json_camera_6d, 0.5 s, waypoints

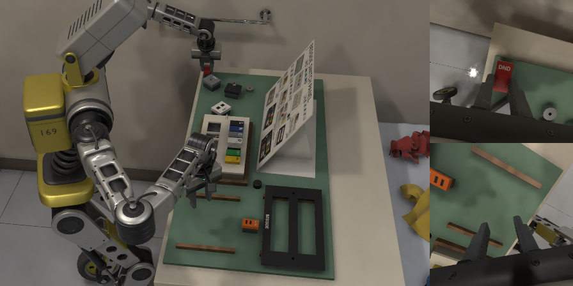R -40 162 1578, -1 74 67, -83 37 -42, 40. L -30 -297 2192, 1 56 83, 100 7 -7, 25. Base. Camera 1311, 1 -74 -67
{"right": {"position": [-0.040, 0.162, 1.578], "rotation": [0.554, 0.562, -0.614, -0.832, 0.366, -0.417], "gripper": 0.040}, "left": {"position": [-0.030, -0.297, 2.192], "rotation": [0.097, -0.827, 0.553, 0.995, 0.073, -0.066], "gripper": 0.025}, "base": [0.000, 0.000, 0.000]}

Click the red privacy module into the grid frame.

{"right": {"position": [-0.040, 0.162, 1.578], "rotation": [0.554, 0.562, -0.614, -0.832, 0.366, -0.416], "gripper": 0.040}, "left": {"position": [-0.024, -0.324, 2.116], "rotation": [0.213, -0.805, 0.553, 0.977, 0.158, -0.146], "gripper": 0.000}, "base": [0.000, 0.000, 0.000]}
